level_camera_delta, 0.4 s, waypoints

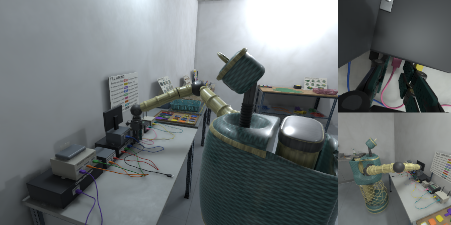R -227 620 1221, 0 100 1, 30 -1 95, 30. Base. Camera 1474, 1 31 95, 100 -2 0

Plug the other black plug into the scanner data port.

R531430459500472499509 B500500500
